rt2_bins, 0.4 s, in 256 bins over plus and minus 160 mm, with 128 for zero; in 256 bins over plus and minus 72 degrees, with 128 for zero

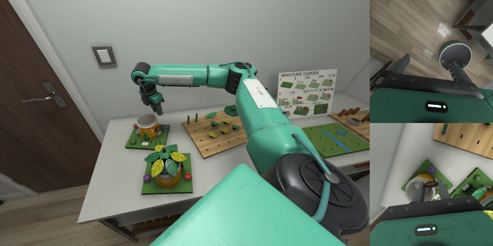R 641 -283 175, 3 -20 -98, -98 -20 1, 34. L 359 503 314, 0 0 -100, 0 -100 0, 110. Base. Head -38 42. Camera 120 -51 596, 58 -46 -67, -61 -79 0

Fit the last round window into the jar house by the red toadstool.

0 168 196 141 128 128 87 199 128 129 128 128 128 128 0 128 128 128 128 128
